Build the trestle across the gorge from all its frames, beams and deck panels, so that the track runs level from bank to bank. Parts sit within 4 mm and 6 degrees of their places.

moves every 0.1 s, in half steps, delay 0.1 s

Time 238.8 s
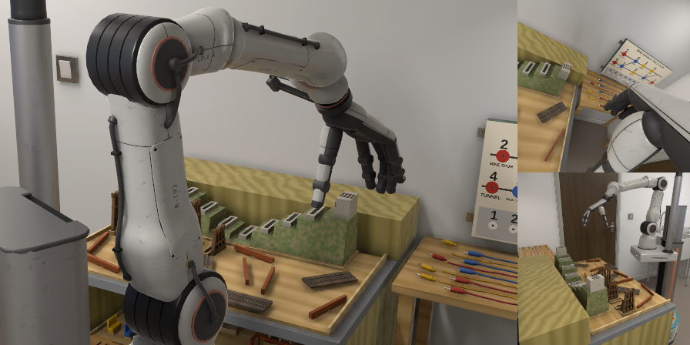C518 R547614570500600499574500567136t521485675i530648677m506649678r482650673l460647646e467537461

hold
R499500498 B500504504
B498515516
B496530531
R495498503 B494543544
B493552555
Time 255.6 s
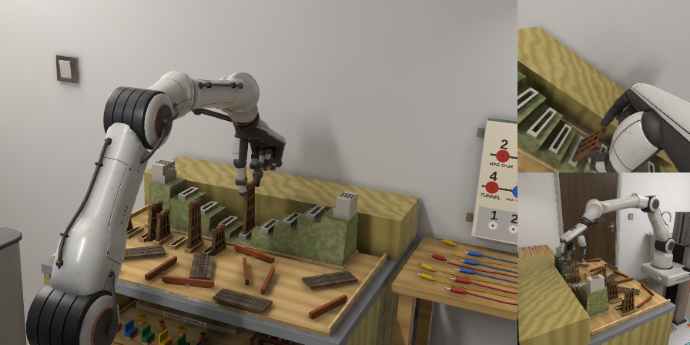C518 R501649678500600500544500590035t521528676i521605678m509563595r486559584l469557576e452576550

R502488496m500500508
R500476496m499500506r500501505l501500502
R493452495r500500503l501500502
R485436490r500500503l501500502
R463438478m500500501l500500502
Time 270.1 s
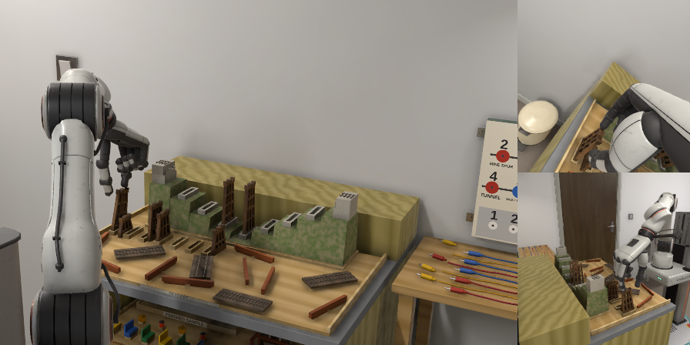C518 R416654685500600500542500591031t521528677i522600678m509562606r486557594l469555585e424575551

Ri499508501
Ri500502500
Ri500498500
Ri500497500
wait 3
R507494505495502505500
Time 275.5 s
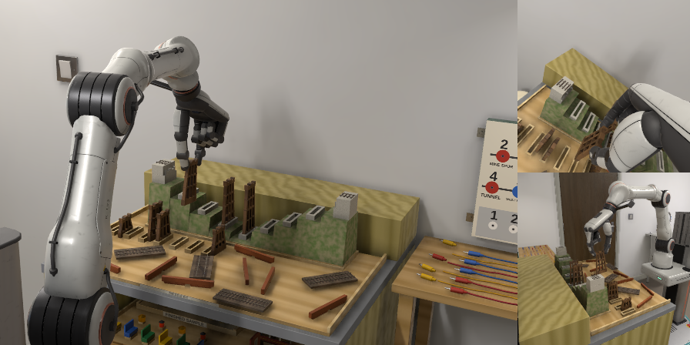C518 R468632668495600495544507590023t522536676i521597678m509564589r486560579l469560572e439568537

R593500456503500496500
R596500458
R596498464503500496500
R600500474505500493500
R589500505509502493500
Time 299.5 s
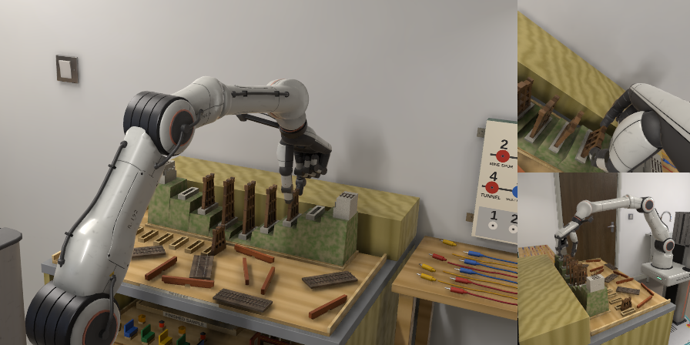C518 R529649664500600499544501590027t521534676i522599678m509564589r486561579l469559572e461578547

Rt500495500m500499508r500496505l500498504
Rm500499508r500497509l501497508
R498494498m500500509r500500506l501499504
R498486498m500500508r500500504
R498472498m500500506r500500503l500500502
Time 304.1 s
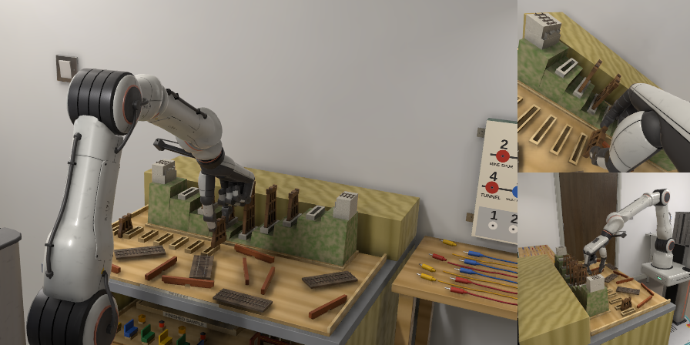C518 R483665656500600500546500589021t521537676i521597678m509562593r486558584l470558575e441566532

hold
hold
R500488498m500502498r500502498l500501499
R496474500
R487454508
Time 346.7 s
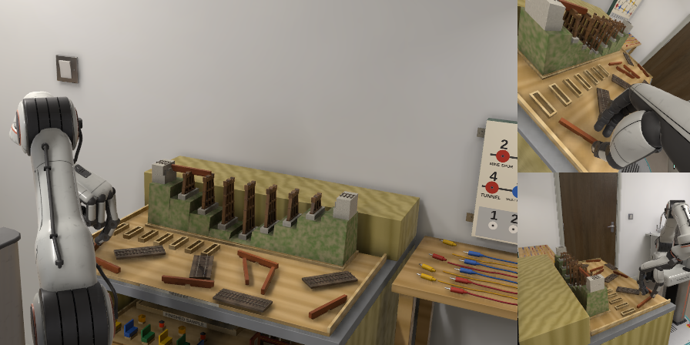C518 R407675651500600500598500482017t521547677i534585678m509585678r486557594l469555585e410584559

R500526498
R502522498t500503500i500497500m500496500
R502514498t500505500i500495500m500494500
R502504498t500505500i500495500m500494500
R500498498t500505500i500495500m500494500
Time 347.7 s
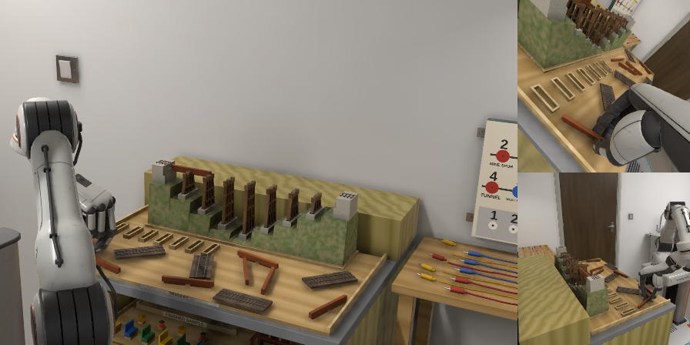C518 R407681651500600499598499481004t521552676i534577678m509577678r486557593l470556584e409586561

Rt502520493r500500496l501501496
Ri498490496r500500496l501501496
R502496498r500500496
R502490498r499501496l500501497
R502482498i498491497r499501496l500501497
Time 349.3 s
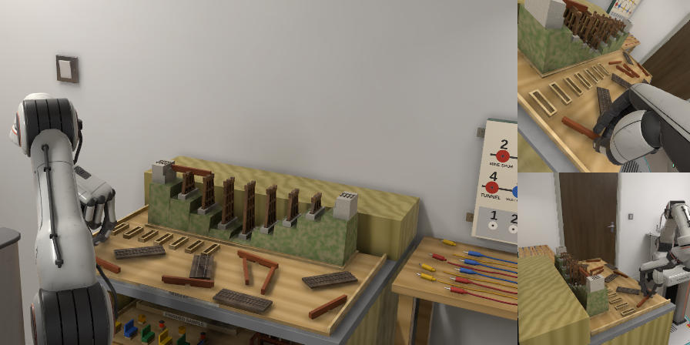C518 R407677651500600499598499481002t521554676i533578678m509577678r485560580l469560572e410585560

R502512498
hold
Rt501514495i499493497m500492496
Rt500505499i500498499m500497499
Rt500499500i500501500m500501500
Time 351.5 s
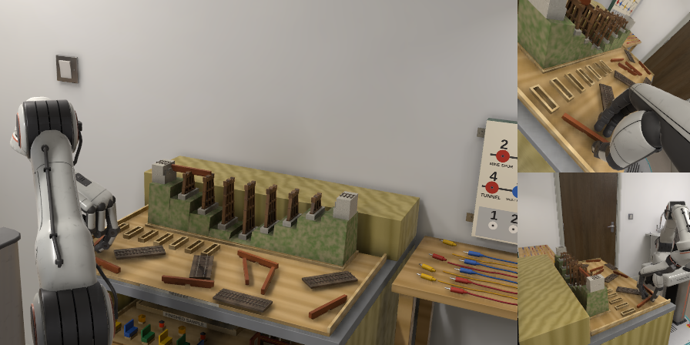C518 R407681651500600499598499481017t521547676i533585678m509585678r486557594l470555584e409585561

Rt500504500i500496500m500496500
Rt500503500i500496500m500496500
Rt500503500i500496500m500496500
Rt500499500i500495500m500495500
Rt500504499i500499499m500499499
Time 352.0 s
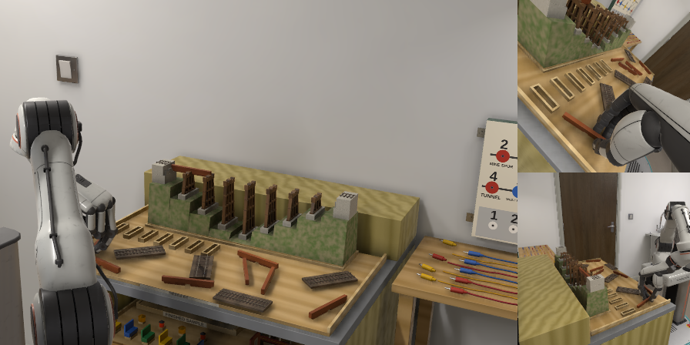C518 R407681651500600499598499481006t521552677i534579678m509579678r486557594l470555585e409585561

Rt501512496i499496498m500497497r500500497l501501497
Rt502520493i498494497m500494496r500500496l501501496
Rt502519493i498492497m499492496r500500496
Rt502517494i498491497r500500496l501501496
R502490498r500500496
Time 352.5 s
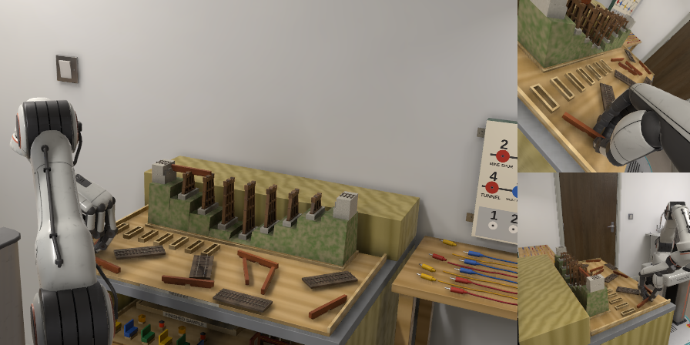C518 R407681651500600499598499481003t521554675i533578678m509579677r486557590l470556581e409585561

R502482498r500501496l501501497
R502474498r500501496l500501497
R500474498
R500484498r500501496l500501497
hold
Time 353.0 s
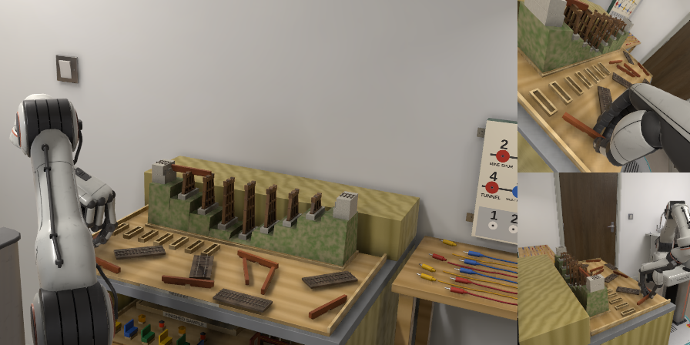C518 R407677651500600499598499481003t521554676i533578678m508578677r486558584l470558576e410584560

Rr500501497l500501497
hold
R502496498r499502498
R510490503502494500500
R519484508502488498500
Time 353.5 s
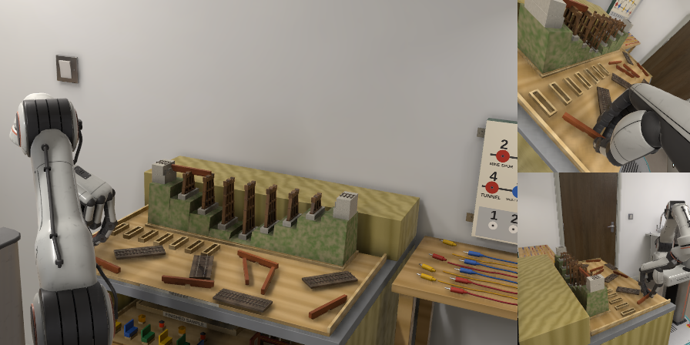C518 R407676651500600499598499481003t521554676i533578678m508578677r486560580l469559572e410584560

R534474516499478494500
R545466523499468490500
R550460526501466490500
R550460528503466490500
R550460526503466492500
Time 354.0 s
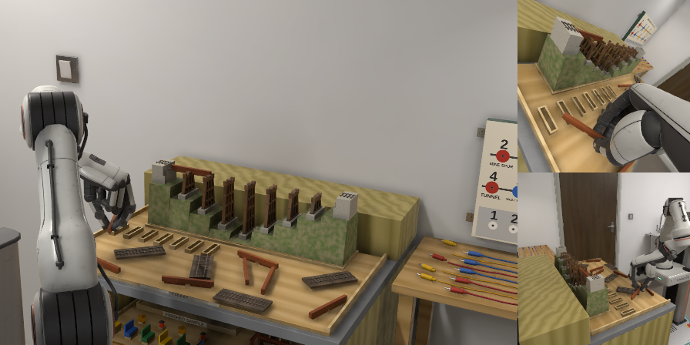C518 R418668658507600500600493507003t521554676i533578678m508578677r486560580l469559572e413580556

R551460526503464490500
R553458526505464489500
R551460526505464491500
R551460524507466491500
R551460524507466491500
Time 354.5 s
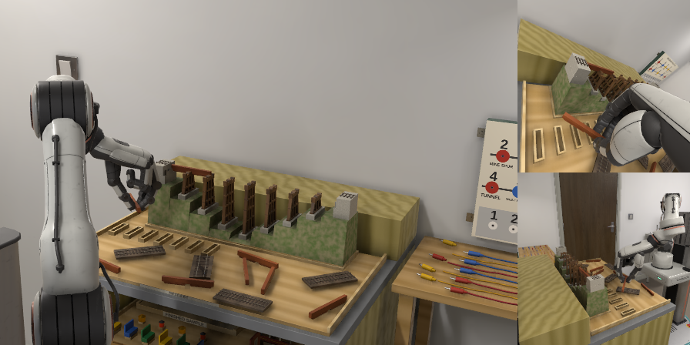C518 R432658666514599505591485539003t521554676i533578678m508578677r486560580l469559572e420574548

R553458524507464491500
R551460524507464491500
R553460526509464491500
R553460526509466493500
R555460524509466495500
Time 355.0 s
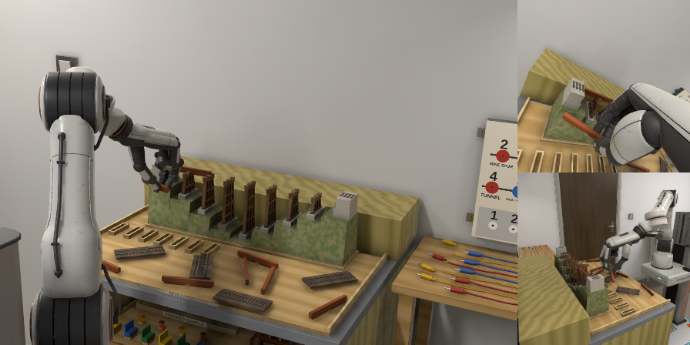C518 R447648674519597515571476566003t521554676i533578678m508578677r486560580l469559572e427568539

R555460524509464495500
R553464524511464495500
R551468524511466495500
R540482515508474497500
R527494509506484499500
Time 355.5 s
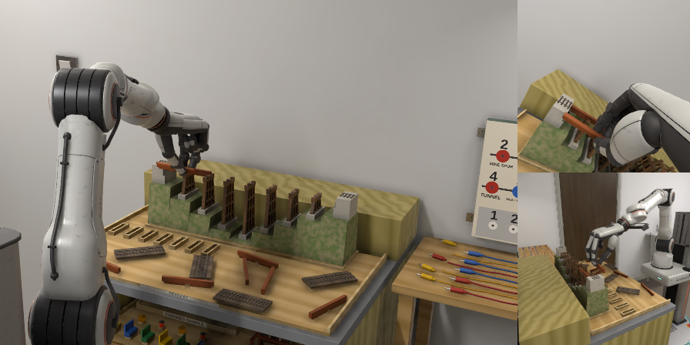C518 R460639682517595527545468583003t521554676i533578678m508578677r486560580l469559572e433566533

R515498504506492499500
hold
hold
hold
R507500509
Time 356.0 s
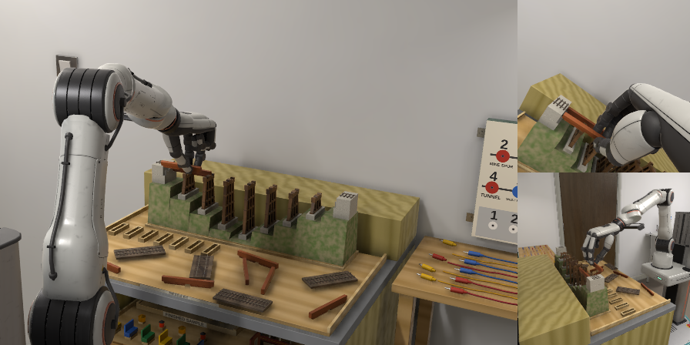C518 R463639683515594531541466585003t521554676i533578678m508578677r486560580l469559572e435566533

R510500519
R513504523
R510504517502500500500
R507508509
R502510502
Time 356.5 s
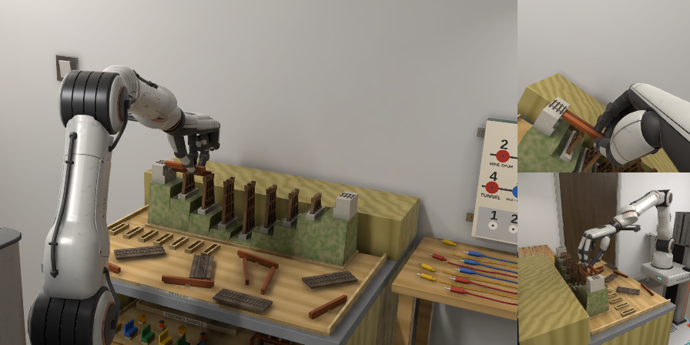C518 R465641689515594531541466585003t521554676i533578678m508578677r486560580l469559572e436568538

R502512502t501516495i498490496r500501499
R502512504
R502510504
R502506500
R502504498
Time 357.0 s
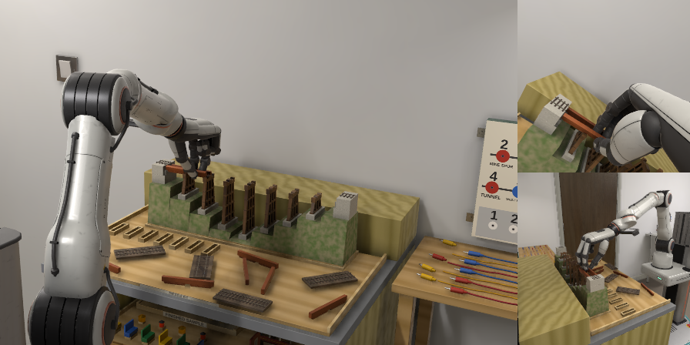C518 R466644690515594531541465585003t521554676i533577678m508578677r486561579l469559572e436569540

R500504496
R500502496
hold
hold
Rt501508497i499495498m500496498
R500496496t500499500i500499500m500499500
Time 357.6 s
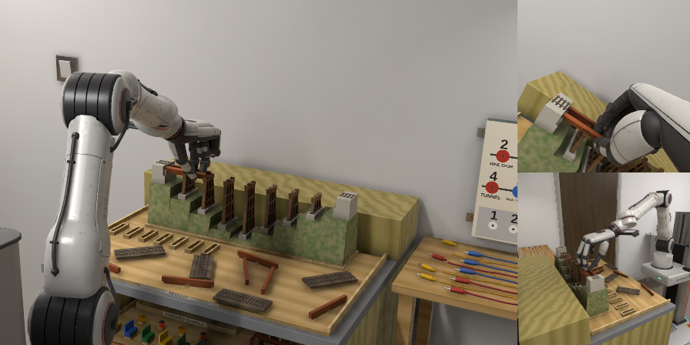C518 R465645690515594531541465584003t521554676i533578678m508578677r486561579l469559572e436569540

Ri500501500m500501500
R499496494t500499500i500502500m500502500
R501492494504500498500t500499500i500502500m500503500
R502488496508500497500i500502500
R502488500506500497500
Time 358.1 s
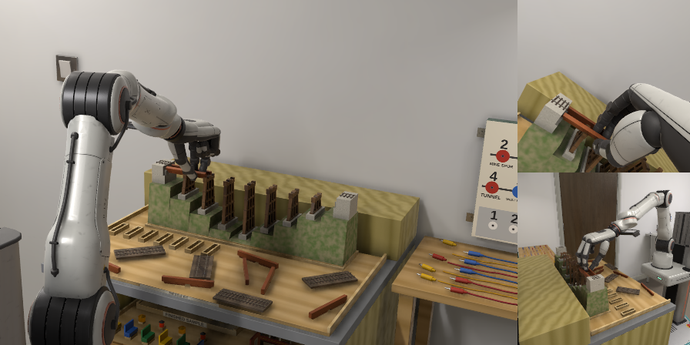C518 R465644689516593533540463584008t521551676i533580678m508581677r486561579l469559572e436568539

R502490502504500498500i500502500m500501500r500498505l501498505
R502492502t500499500i500502500m500501500l500498504
R502494498502500500500m500502500r500496506l501497508
Rt501499500r500498507l500499505
R502498498r500499506l500500504
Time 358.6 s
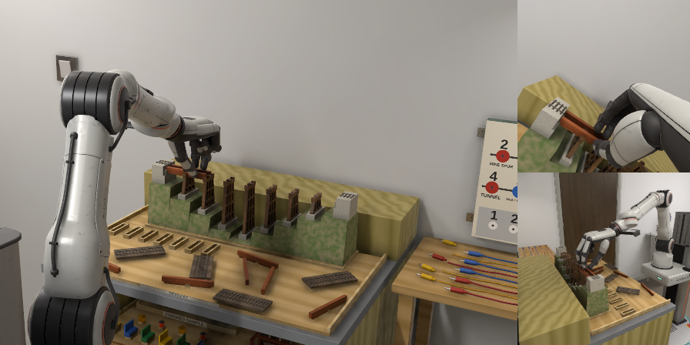C518 R466643690518592535540461583012t521550676i533583678m508583677r486557586l469556579e436568539

R502496498r500501505l501500502
R499488494r500500503l501500502
R494478487r500500503l501500502
R482480470496502502500l500500502
R470492449492504503500t500497500i500503500m501502500l500499502
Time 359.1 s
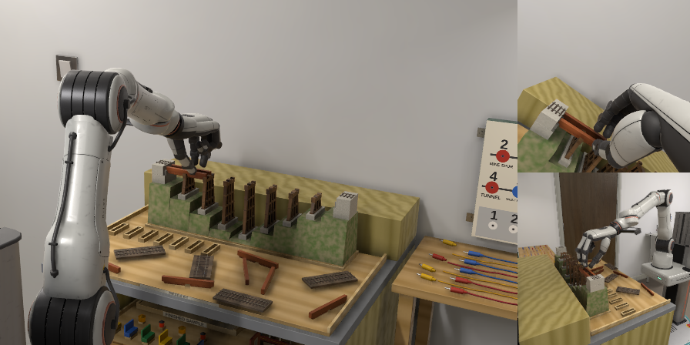C518 R465640689517592535540461583012t521550676i533583678m508584677r486557593l470556583e435567537

R460510434491506505500
R453528427489508507500
R451540425487508508500
R446544422485508508500l501500500
R448544422485508508500
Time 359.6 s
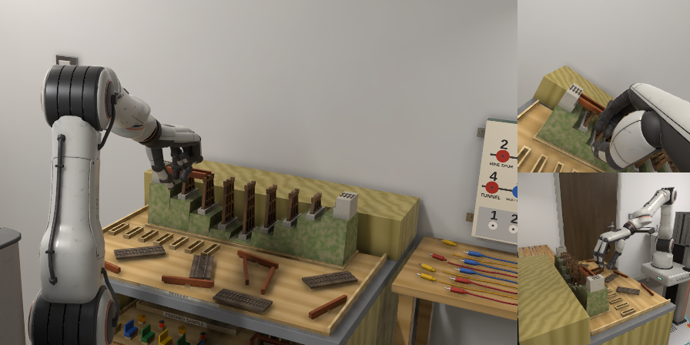C518 R453646670514596526547470583017t521547676i533586678m509586677r486557594l469555585e432563526

R450542423485508508500
R450544423485506508500
R448544424485506510500
R448544424485508510500
R450544423485508510500
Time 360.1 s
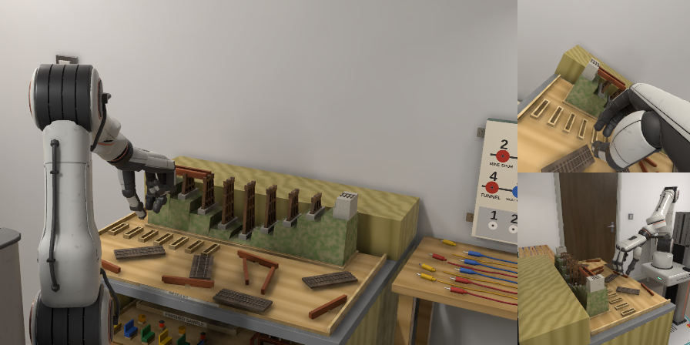C518 R438658649509599514555484582017t521547676i533586678m509586677r486557594l470555584e430561515

R450544423485508510500
R450544423485508510500
R456544433487506510500
R463542444489504507500
R475534461491504505500
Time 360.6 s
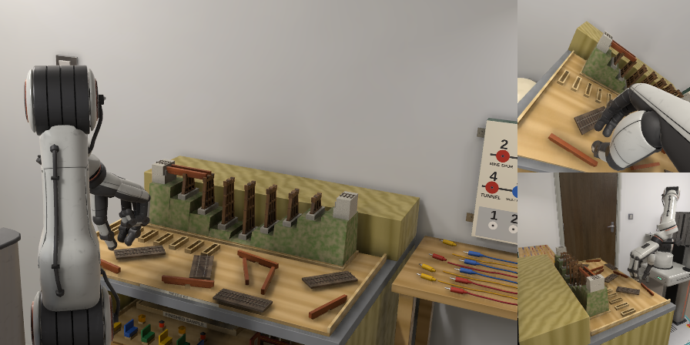C518 R425670629502600503561496579017t521547676i533586678m509586677r486557594l470555584e430561508

R487524479495502505500
hold
R502504498
hold
hold
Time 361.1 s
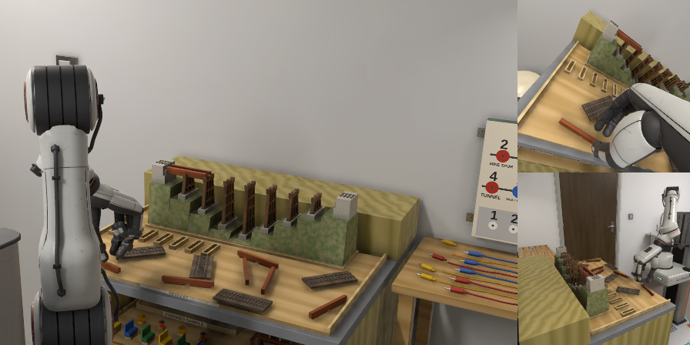C518 R422675625500600500562500578017t521547676i533586678m509586677r486557594l470555584e430561508

hold
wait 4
R502510500
R502522500
R502526498
R500520498t500501500i500498500m500498500
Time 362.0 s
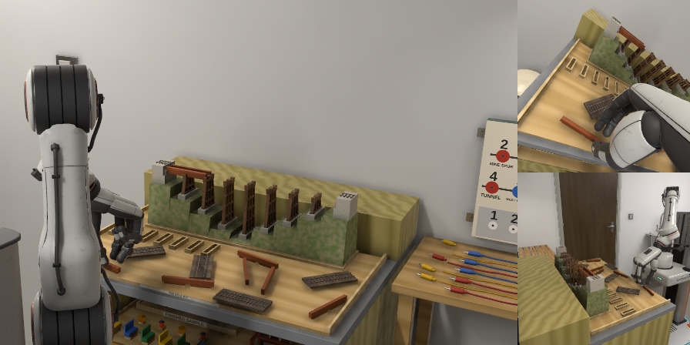C518 R422678625500600499562501578017t521547676i533586678m509586677r486557594l470555584e430561510

R500514498500498500500t500503500i500496500m500496500
R502508498i500496500m500496500
Rt500503500i500496500m500496500
Rt500503500i500496500m500496500
Ri500495500m500496500
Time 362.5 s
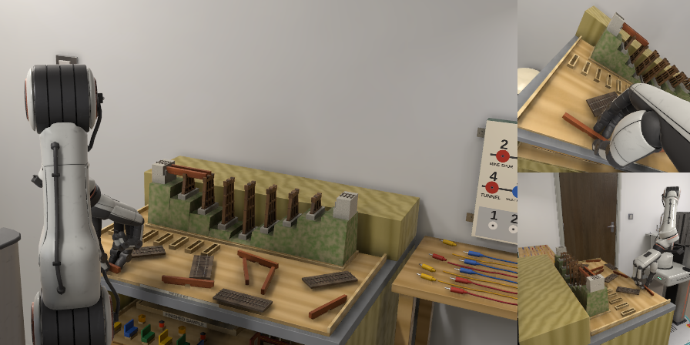C518 R422681625500600499562501579009t522551676i534581678m509581678r486557594l470555584e429561512

Rt500503500i500495500m500495500
Rt500499500i500499500m499500500
Rt500507498i499498499m499498499r500500498l500500499
Rt501515495i498495497m499495497r500500496l500500496
Rt502520494i498492497m500492496r500500496l501501496
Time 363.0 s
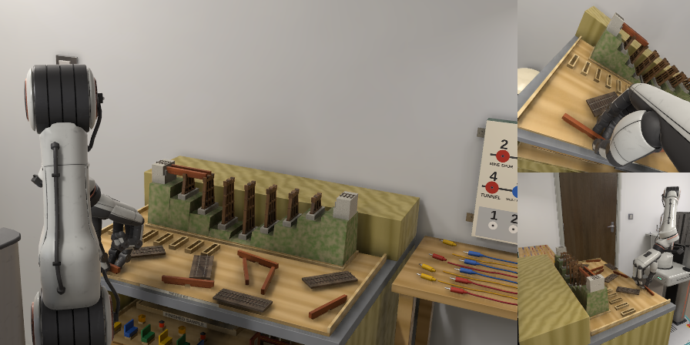C518 R422681625500600499562501579005t521552676i533578678m509578678r486557593l470555584e429561512

Rt502517494r500500496l501501496
R500492500i499490497m499491496r500500496l501501496
R500482500i498490496r500500496
R502474498r500501496l500501497
R502474498r500501496l500501497
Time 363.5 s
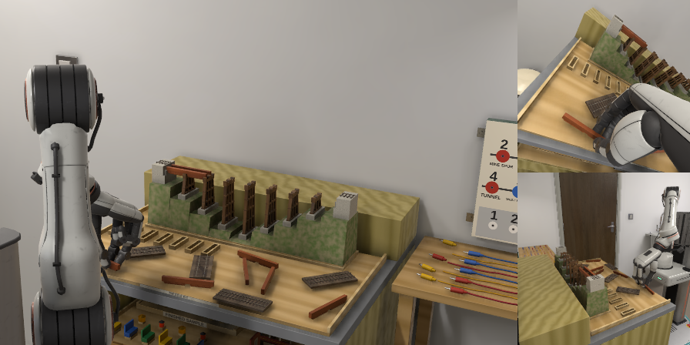C518 R422679625500600499562501579003t521553676i533577678m508577677r486557586l470557577e430561511

R502482498
Rt502518494i499492497r499501497l500501497
hold
Rr499502498l500501498
R502498500
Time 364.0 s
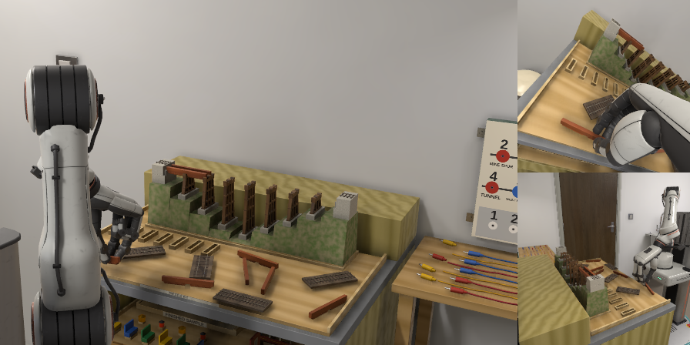C518 R422676625500600499562501579003t522553676i534577678m508577677r486558581l469559573e430561509

R511494505
R522488511r500502498
R539478523502498500500
R557468535
R568460544502498500500
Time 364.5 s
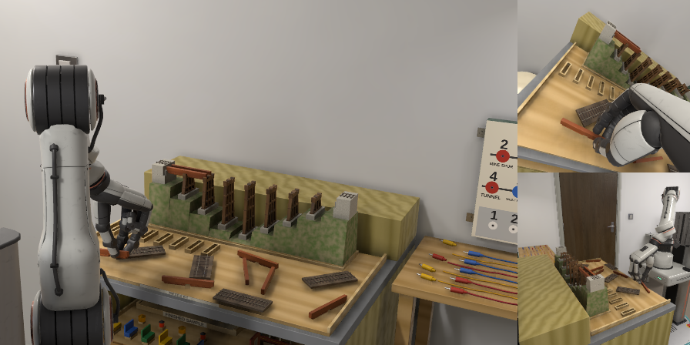C518 R428673629500600500561500579003t522553676i534577678m508577677r486561579l469559572e430561509

R576454549502496500500
R576454549502496500500
R579454551504496500500
R579454551
R576454549504496498500
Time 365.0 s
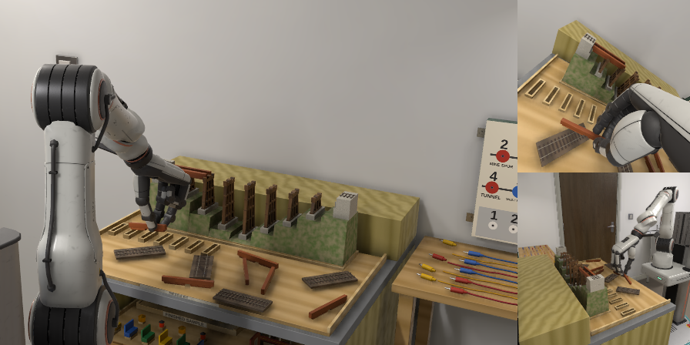C518 R449661644499600501558500581003t522553676i534577678m508577677r486561579l469559572e432561515

R576454549504496498500
R576454549504498500500
R579452551504498500500
R576454549504496500500
R576454549504496500500
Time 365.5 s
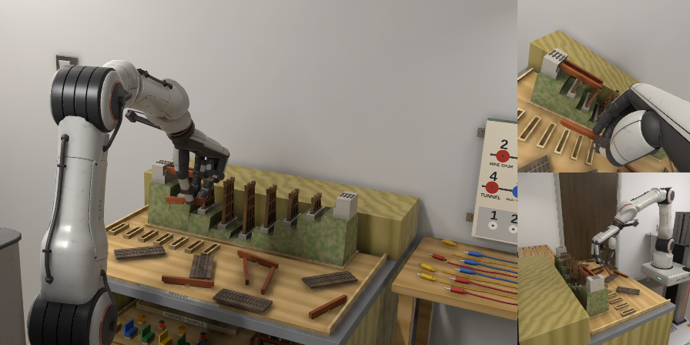C518 R470649658499600502555499583003t522553676i534577678m508577677r486561579l469559572e436563525

R578456549504496500500
R572462546t501517494
R561470539504498498500
R544484527504498498500
R524498513
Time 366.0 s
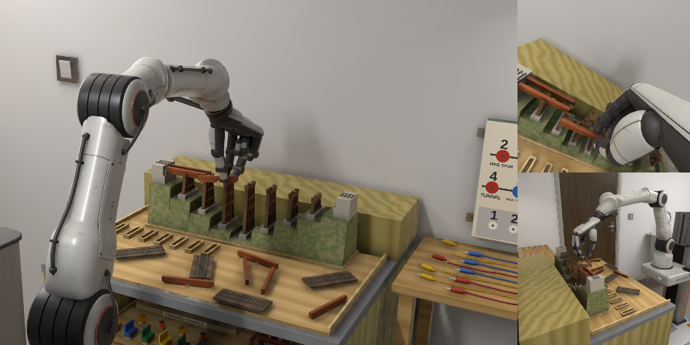C518 R489640671499600503553498585003t521553676i534577678m508577677r486561579l469559572e443569538

R511504505
hold
R500498498502500500500
R498498496502500500500
hold
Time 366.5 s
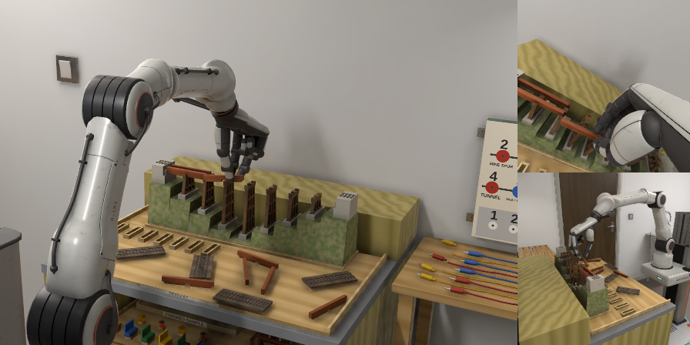C518 R491640672499600504552497585003t521553676i534577678m508577677r486561579l469559572e445570541

hold
R502498498
hold
R502498504
R508496515
R515498526502498502500
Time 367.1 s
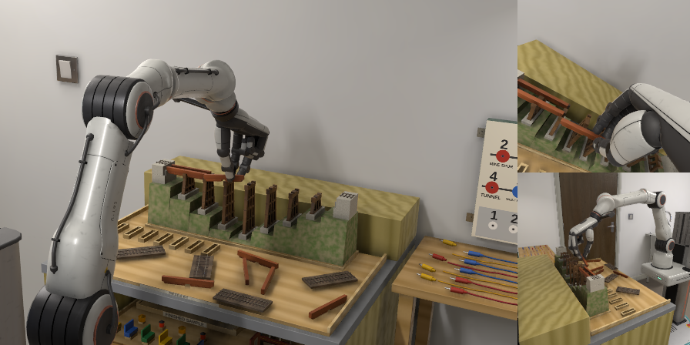C518 R491640673499600505553496585003t521553676i534577677m508577677r486561579l469559572e445570541

R520502536
R518504536
R516502528504500500500m500489494
R510502517i498495498m500486493
R507504507
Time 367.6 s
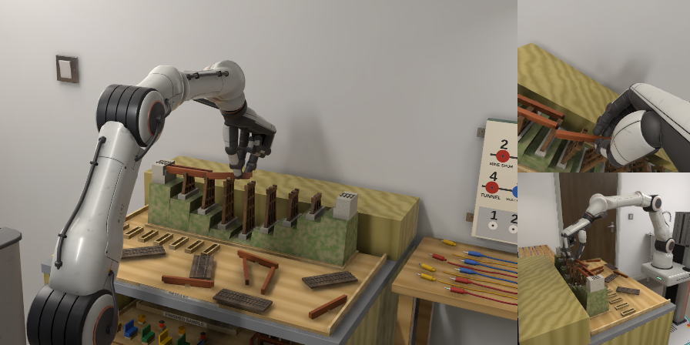C518 R495641682498600506551496586003t519553675i533575677m509580678r486561579l469559572e449575549

R502510502
R500514502i499494498m498489494
R500514502
R502512502
R502508500
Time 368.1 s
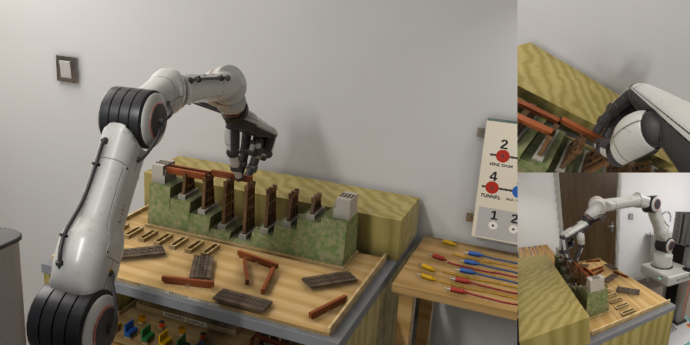C518 R496644684498600507552495586003t520553676i533577677m509578678r486561579l469559572e449576551

R500506498
R500508496
hold
hold
hold
